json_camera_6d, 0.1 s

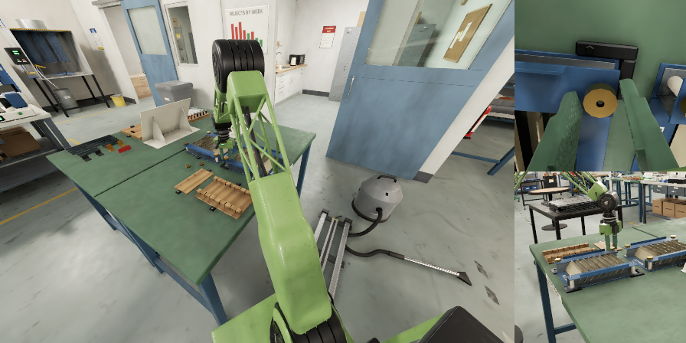R -190 -77 1058, 0 80 60, -98 -12 16, 36. Base. Camera 628, 0 -80 -60
{"arm": {"position": [-0.190, -0.077, 1.058], "rotation": [-0.200, 0.585, -0.786, -0.980, -0.118, 0.161], "gripper": 0.036}, "base": [0.000, 0.000, 0.000]}

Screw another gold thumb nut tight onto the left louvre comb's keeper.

{"arm": {"position": [-0.190, -0.077, 1.058], "rotation": [-0.053, 0.597, -0.801, -0.999, -0.030, 0.044], "gripper": 0.000}, "base": [0.000, 0.000, 0.000]}
